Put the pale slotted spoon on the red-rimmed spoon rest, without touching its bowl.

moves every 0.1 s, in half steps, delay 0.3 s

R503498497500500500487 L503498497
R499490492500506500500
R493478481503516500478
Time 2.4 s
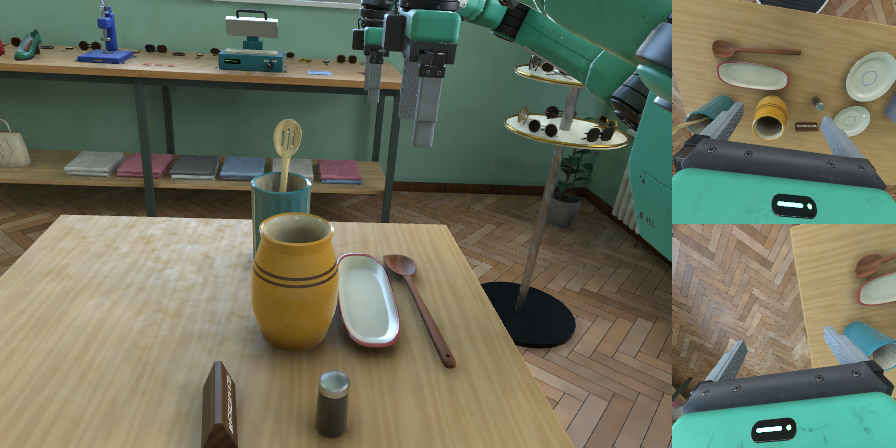C525 R517556518500600500502500400110e597515564 L523540401500600499503499400110e554503314

R482466466506526500500
R474458451507534498487
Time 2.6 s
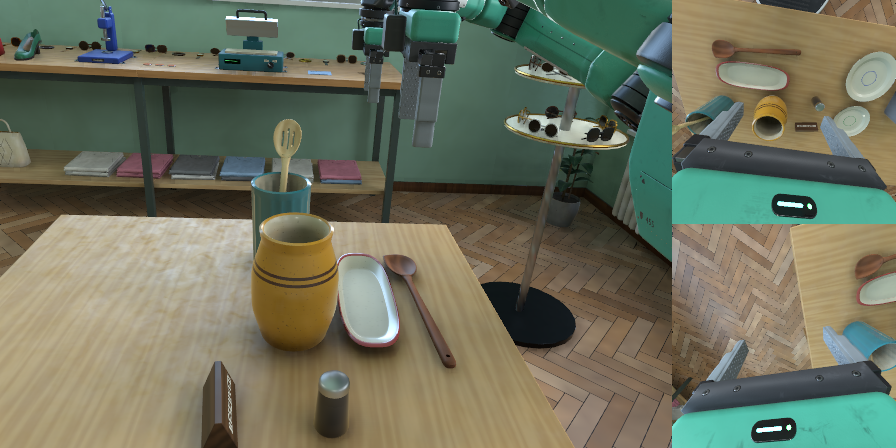C525 R517555518500600500502500400097e597515564 L523540401500600499503499400110e554503314

R466456438508542499500
R460462427510546501487
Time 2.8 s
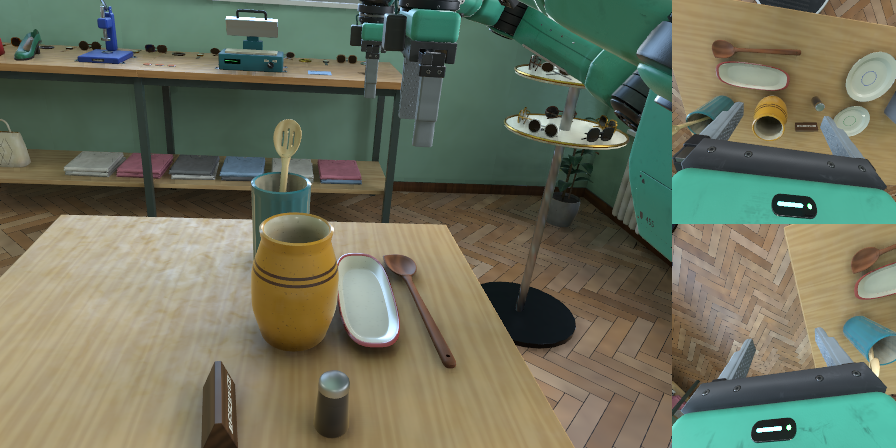C525 R516553516500600501494501400085e595513563 L523540401500600499503499400110e554503314

R457472422510548501500e432450429
R455482421510548501488e433454422
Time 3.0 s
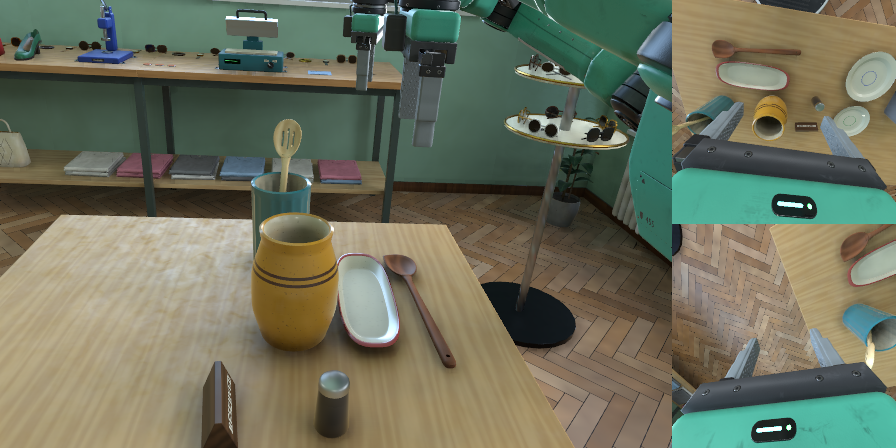C525 R512548510502600504480504402072e590509559 L523540401500600499503499400110e554503314

R454490419509548502500e434466421
R454500419510548504487
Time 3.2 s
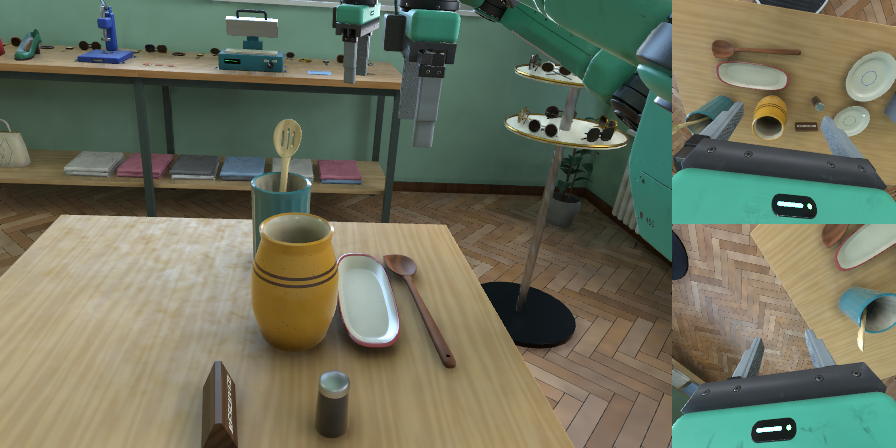C525 R507544502503600507462508408059e583504553 L523540401500600499503499400110e554503314

R454510422512548505500
R455520421512546505492
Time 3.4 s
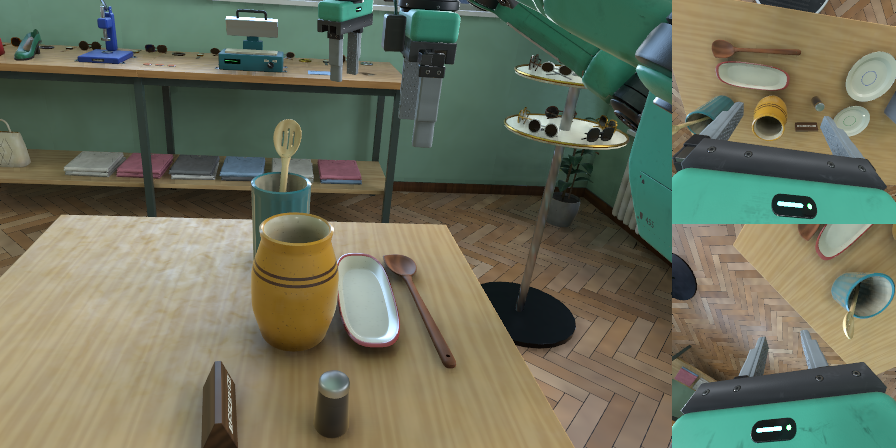C525 R503543495504599510449510414047e576498544 L523540401500600499503499400110e554503314

R457528422510546506500
R459534426510546506500
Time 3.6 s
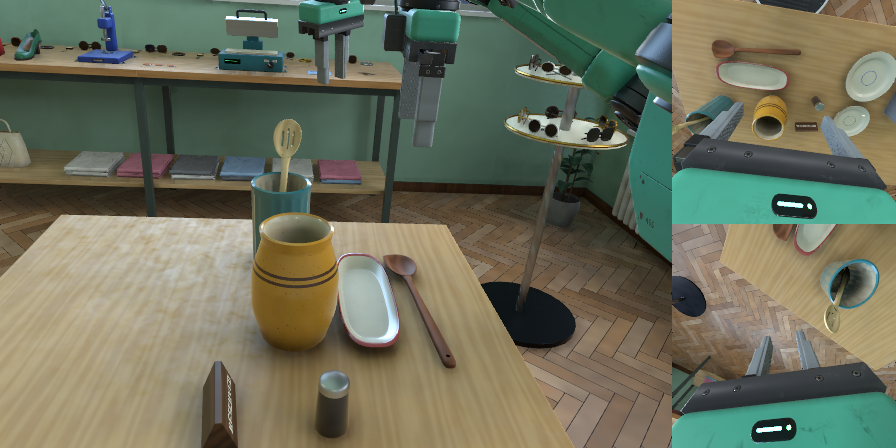C525 R496543484505599514431514429034e569495535 L523540401500600499503499400110e554503314

R460542430512546508500e451508411
R462550434512548508500
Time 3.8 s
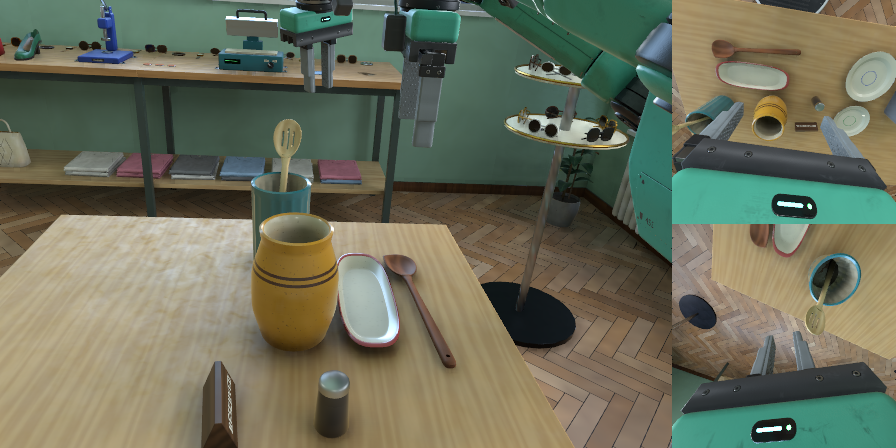C525 R491546475507598517419515444026e562494526 L523540400500600499503499400110e554503314

R465560443512548511500
R470570452512546511500
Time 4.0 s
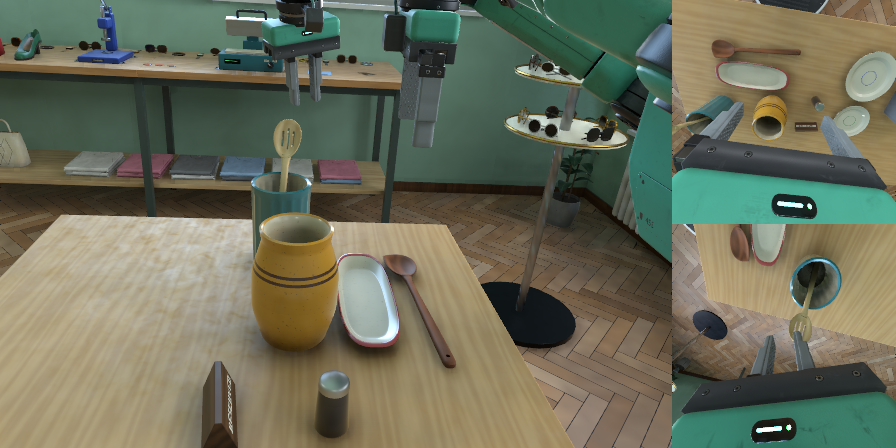C525 R486551467508598520410516460026e556495517 L523540400500600499503499400110e554503314

R478572467512542511500
R488568484510536509500
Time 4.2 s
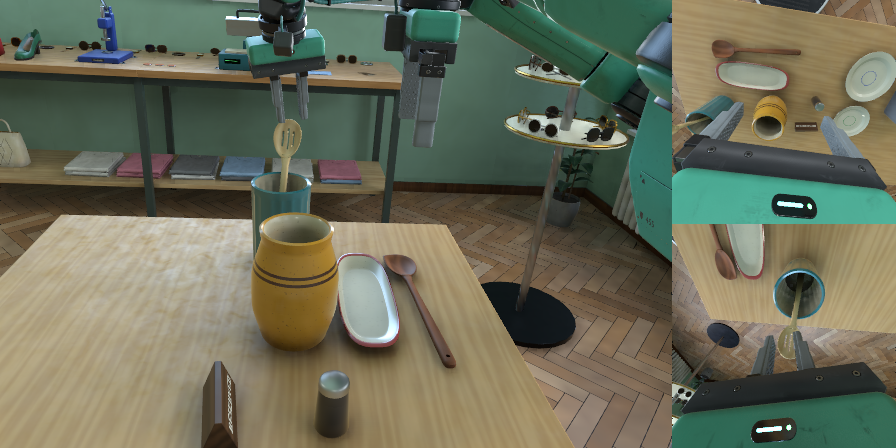C525 R481557460509597523403515478026e551496507 L523540400500600499503499400110e554503314

R497554497507526507500
R502536504505518507500
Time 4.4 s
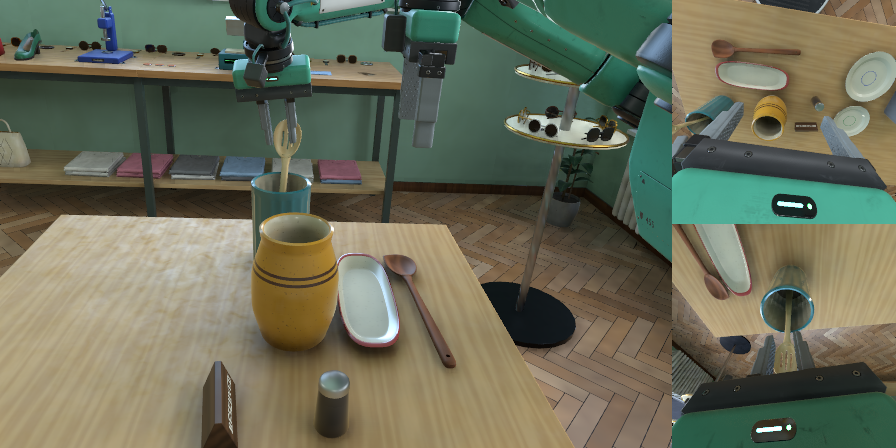C525 R478565455510596526401512496026e547500499 L523540400500600499503499400110e554503314

R503518505503510505500
R504506504501504501500
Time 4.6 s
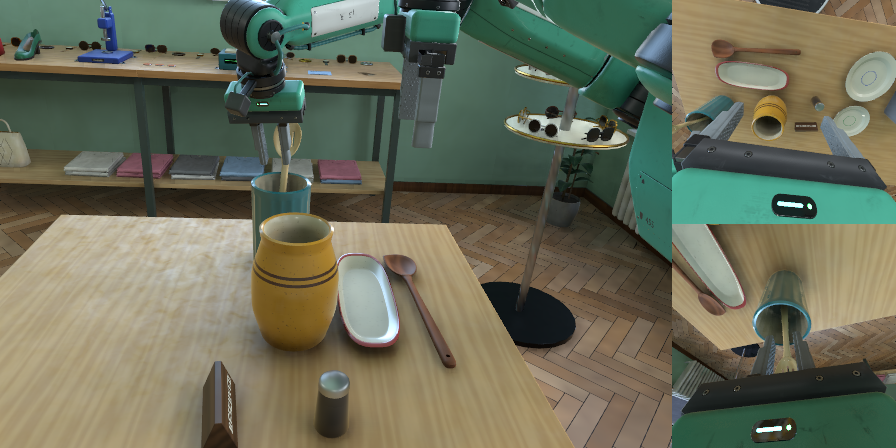C525 R477573454511595529401509510026e545504495 L523540400500600499503499400110e554503314

hold
hold
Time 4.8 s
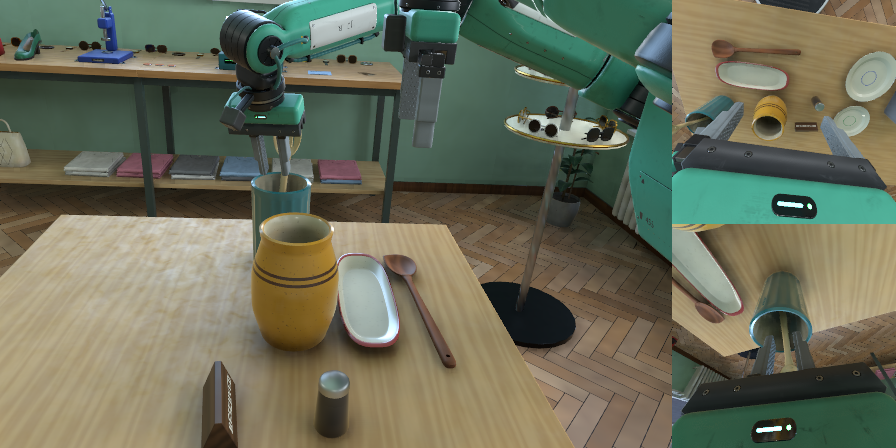C525 R477576455511595530401506516026e544506494 L523540400500600499503499400110e554503314

hold
hold
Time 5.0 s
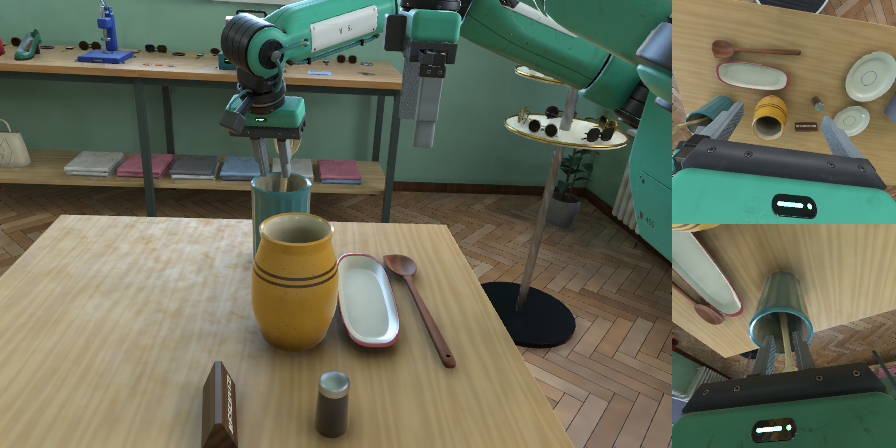C525 R477577455511595530402506517026e544506495 L523540400500600499503499400110e554503314

R503496500
R506494500
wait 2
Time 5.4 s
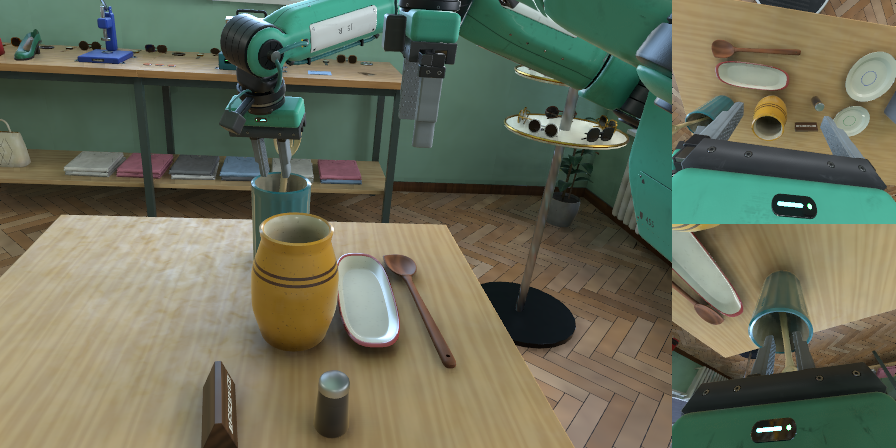C525 R477577455511595530402506516026e544506495 L523540400500600499503499400110e554503314

hold
R504520511
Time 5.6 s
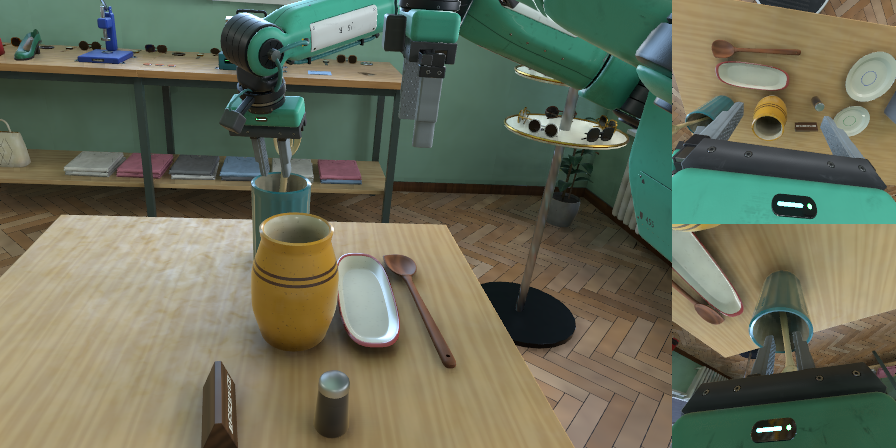C525 R477576455511595530402506516026e544506495 L523540400500600499503499400110e554503314

R507540522499500499500e496518510
R509550524
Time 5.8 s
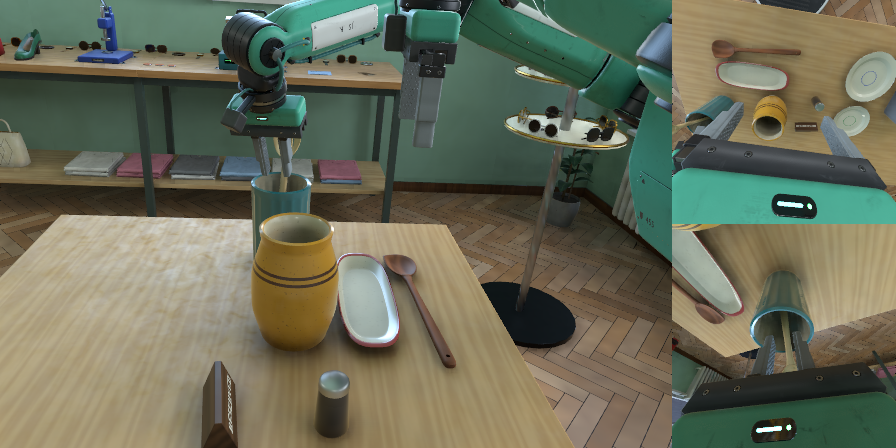C525 R477576455511595530402506516026e544506495 L523540400500600499503499400110e554503314

R508548518
R509544514
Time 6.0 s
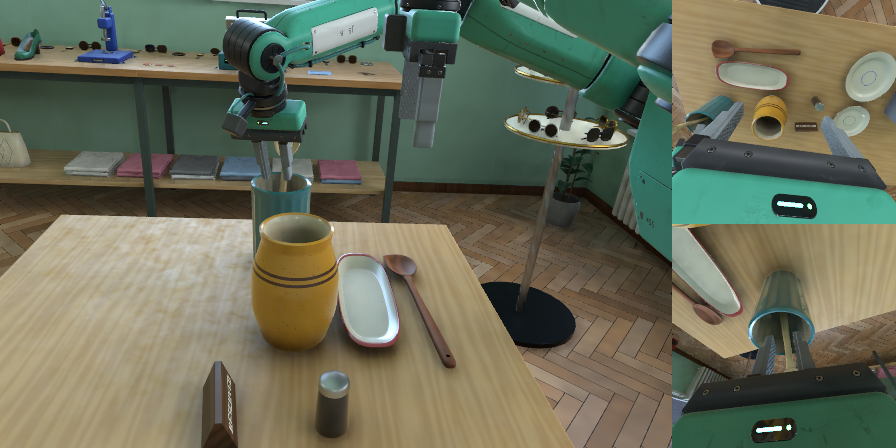C525 R478579456511595530402506516026e544507496 L523540400500600499503499400110e554503314

R508536512
R506526508
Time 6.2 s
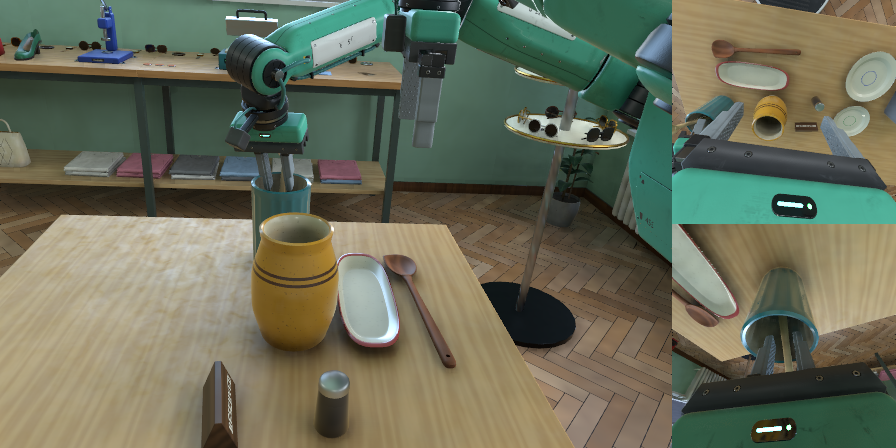C525 R478585459512595530402507516026e544508498 L523540400500600499503499400110e554503314

R504518504
R503508503
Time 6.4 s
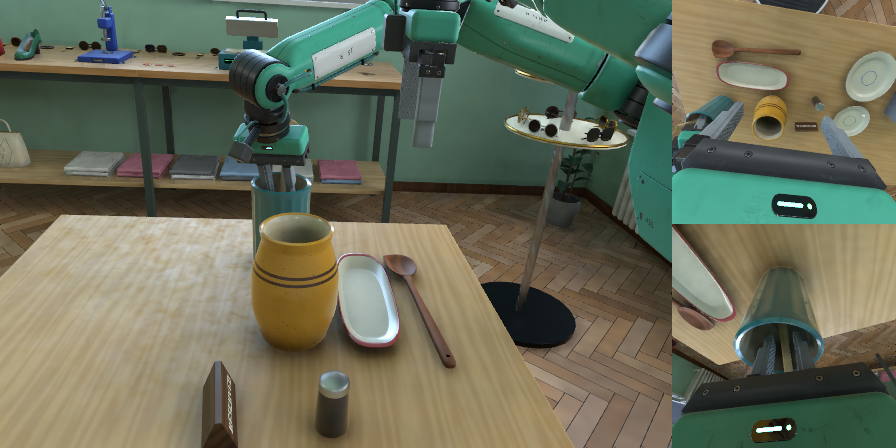C525 R479590460512595530402507516026e544510499 L523540400500600499503499400110e554503314

hold
hold
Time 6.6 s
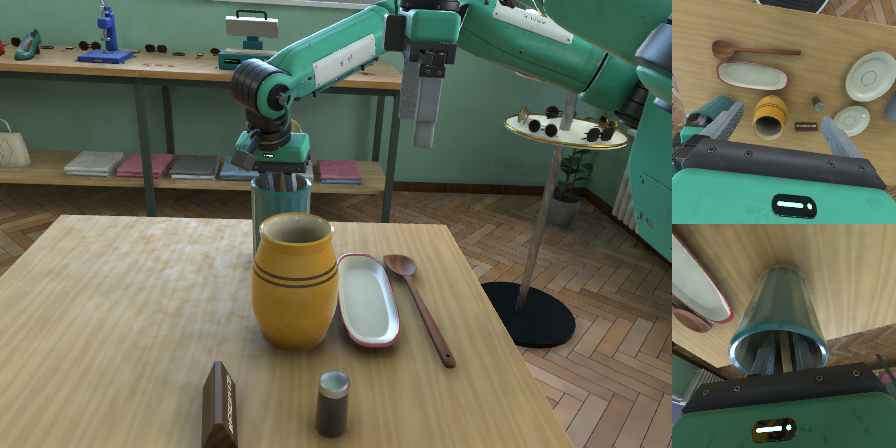C525 R479593461512595529402507516026e543512500 L523540400500600499503499400110e554503314

hold
R503498500500500500474
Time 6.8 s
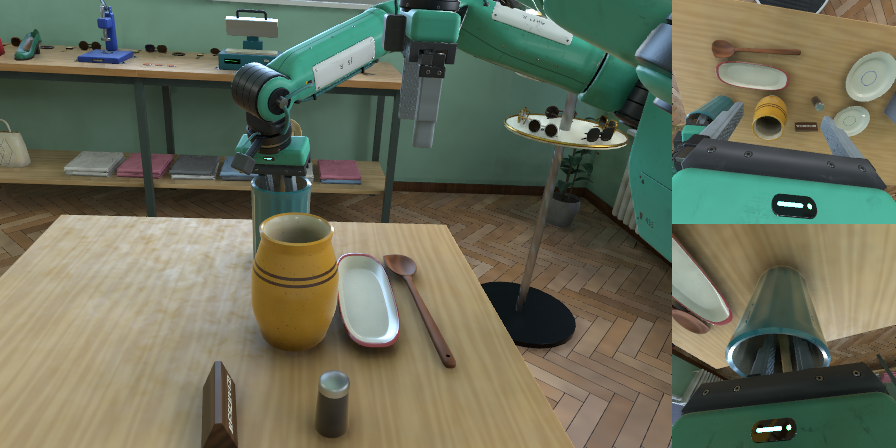C525 R479594462512595530402507516026e543513500 L523540400500600499503499400110e554503314

hold
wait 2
R503488503
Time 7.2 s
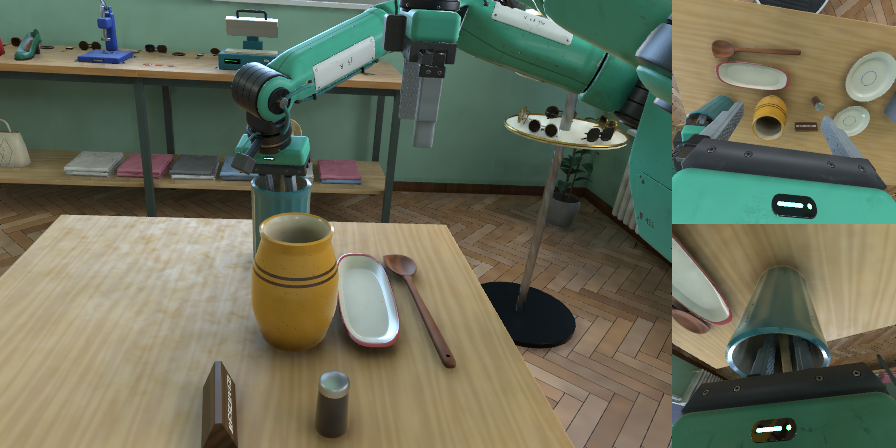C525 R479594462512595530402507516023e543513500 L523540400500600499503499400110e554503314

R503472508
R504452514
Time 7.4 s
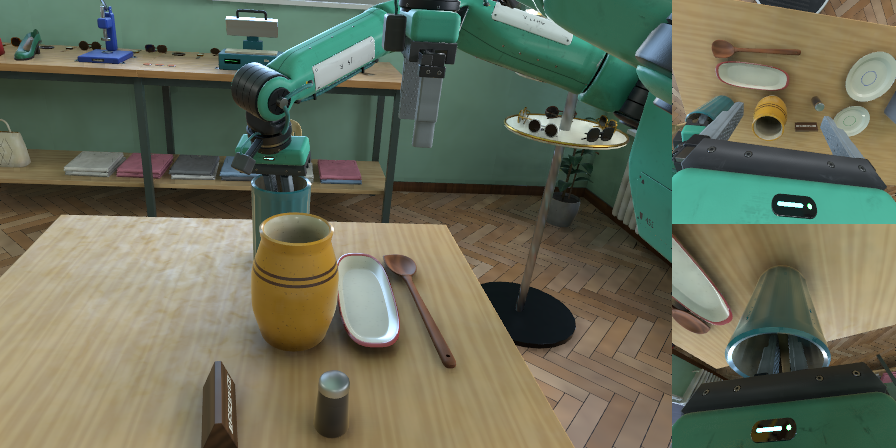C525 R479594462512595530402507516014e543513500 L523540400500600499503499400110e554503314

R504434517
R504420520
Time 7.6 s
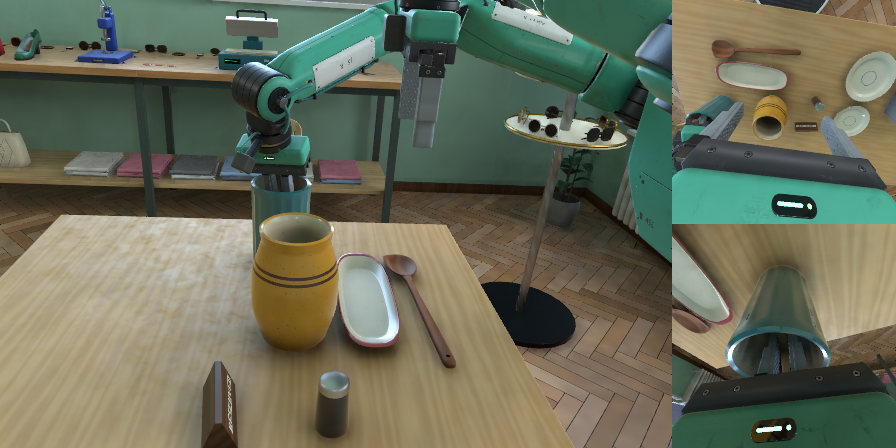C525 R479593462512595530402507516013e543512501 L523540400500600499503499400110e554503314

R503408521e516462506
R504400520e517458502
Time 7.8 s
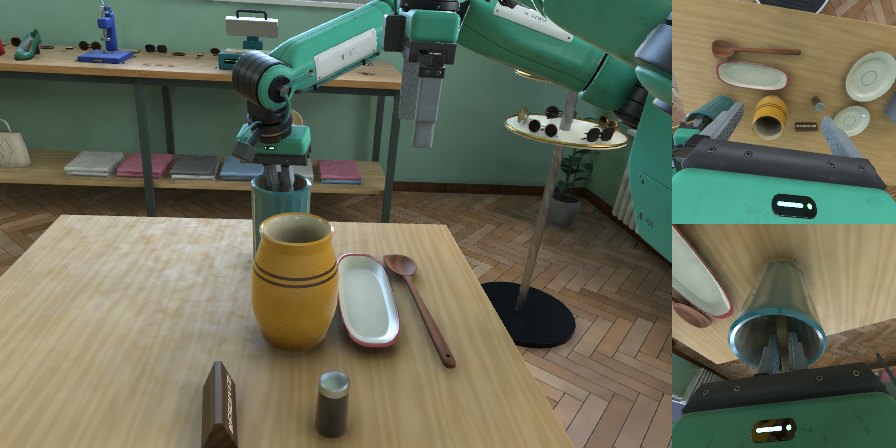C525 R479588463511595530402507516013e545510502 L523540400500600499503499400110e554503314

R504400517e515462498
R504406511e512468492
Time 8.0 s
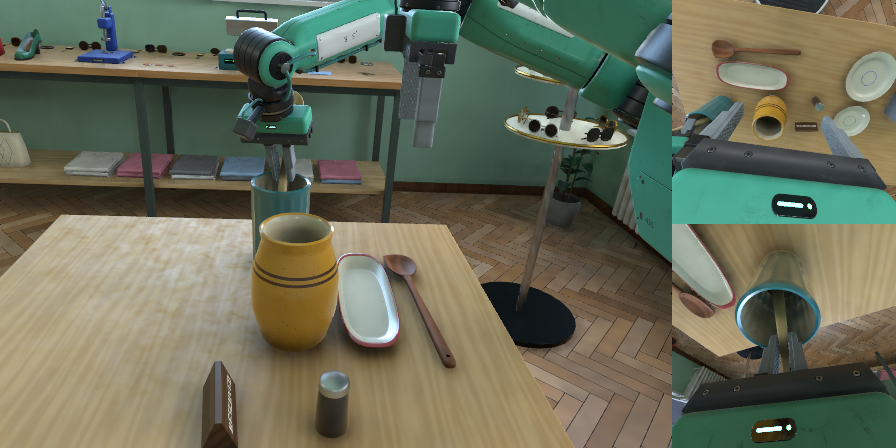C525 R480579465511595529402507516013e546506504 L523540400500600499503499400110e554503314

R503418505e509474487
R501444501e503486487
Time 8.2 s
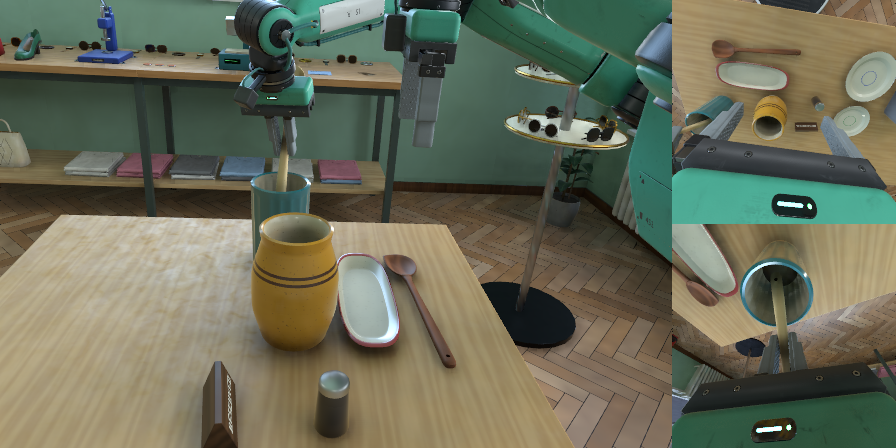C525 R479571467511595529402507516013e549501505 L523540400500600499503499400110e554503314

R501474501e498496490
hold
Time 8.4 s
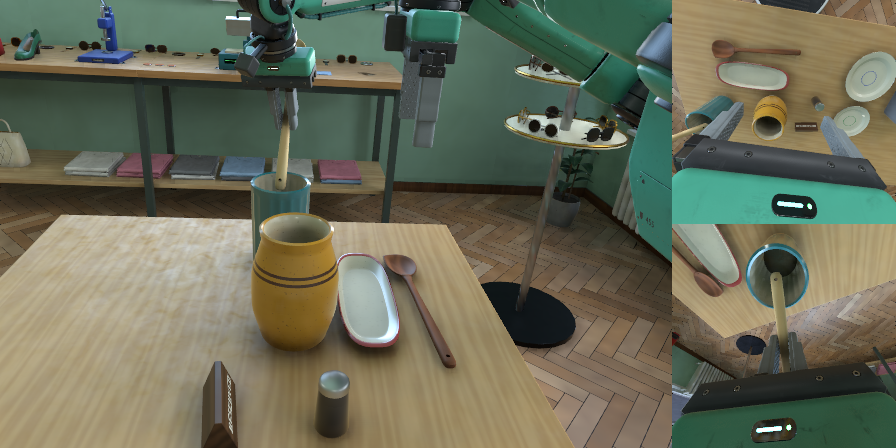C525 R480558469511595529402507516013e551496505 L523540400500600499503499400110e554503314

R503500500
hold
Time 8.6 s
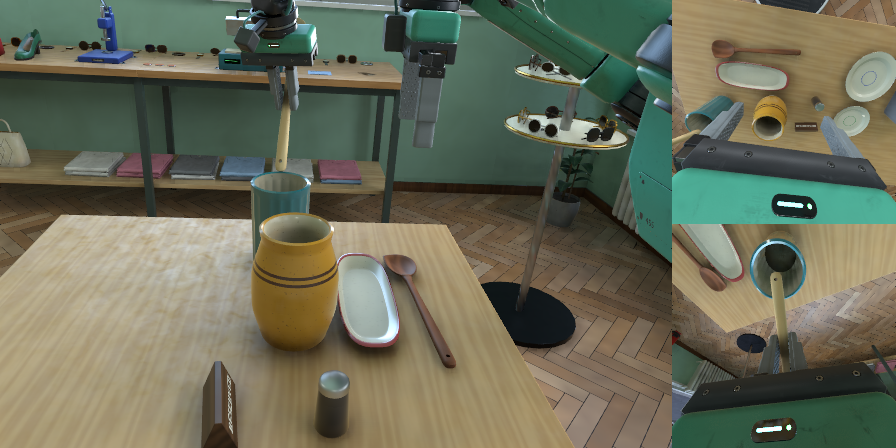C525 R480552469511595529402507516013e552494504 L523540400500600499503499400110e554503314

hold
hold
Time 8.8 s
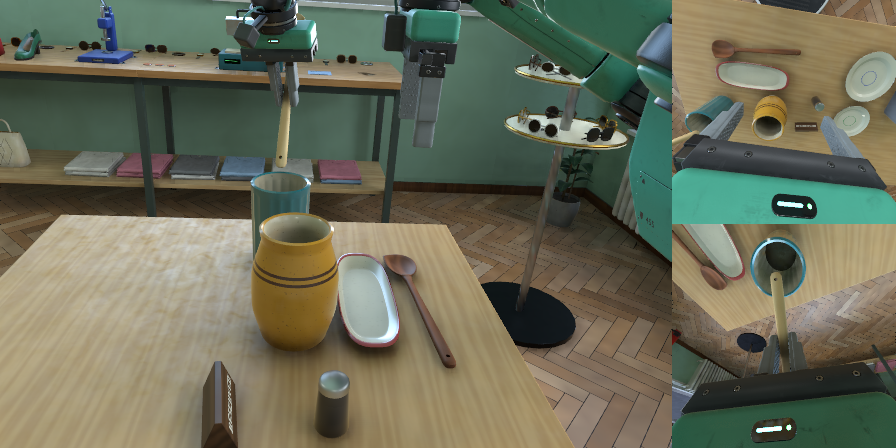C525 R480551470512595529402507516013e552493504 L523540400500600499503499400110e554503314

hold
R501498499
hold
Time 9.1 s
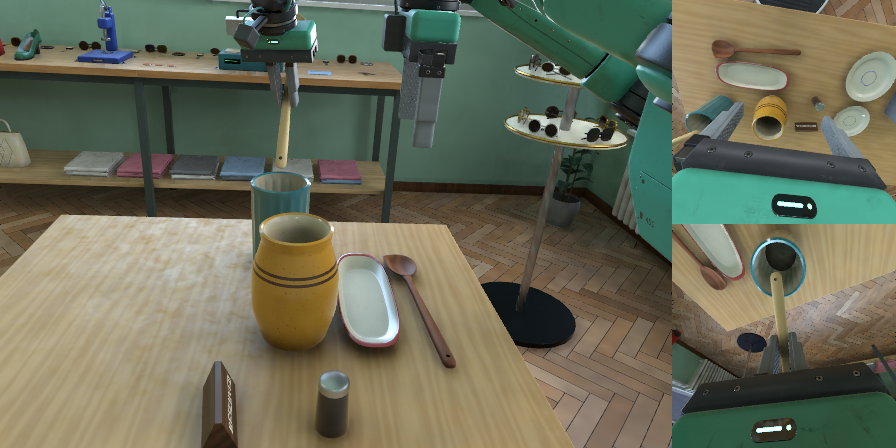C525 R480551469512595529402507516013e552493504 L523540400500600499503499400110e554503314

hold
R504498498
R505498497499500501500
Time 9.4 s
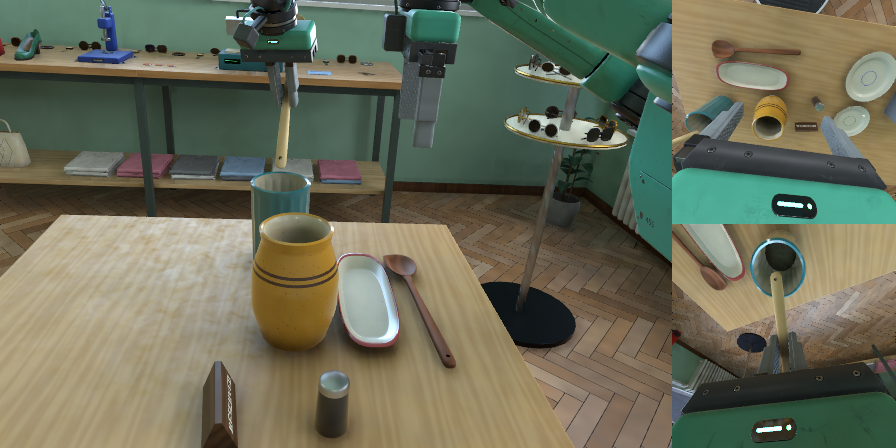C525 R480551469512595529402507516013e552494504 L523540400500600499503499400110e554503314

R512498487492500501500
R521500473482498500500
R530504463473496500500
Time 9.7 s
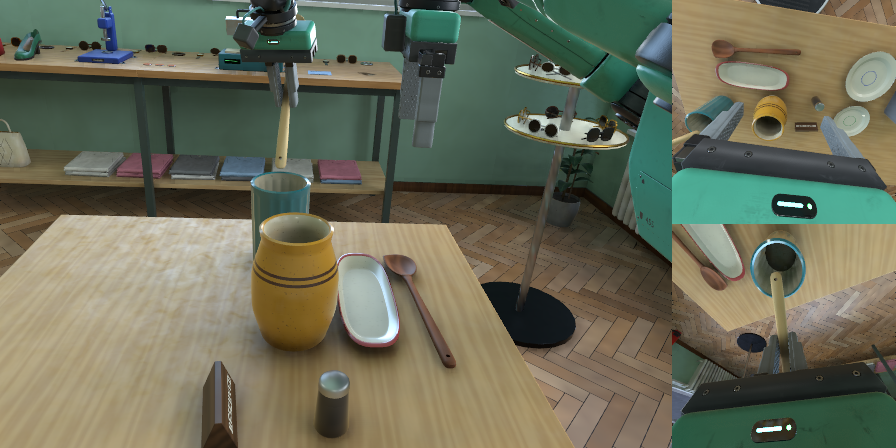C525 R480551469512595529402507516013e552494504 L523540400500600499503499400110e554503314

R535506454467494501500
R537508450465494501500
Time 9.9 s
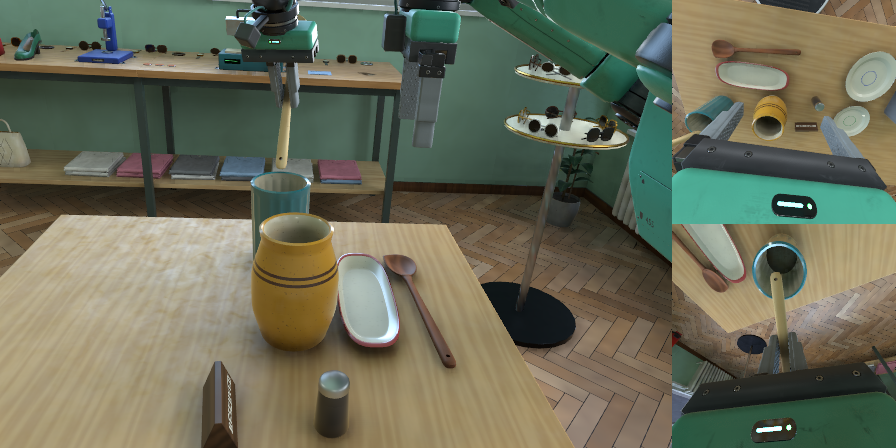C525 R481551468511596527402507516013e552493505 L523540400500600499503499400110e554503314

R538510448462496501500
R537514450463496502500
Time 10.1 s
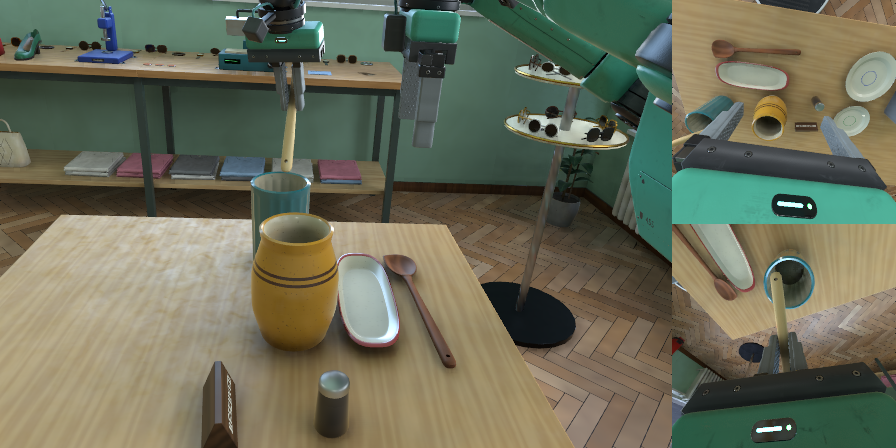C525 R483552464511598517401508514013e553494509 L523540400500600499503499400110e554503314

R535516451463494502500e508528539
R535518451463494502500
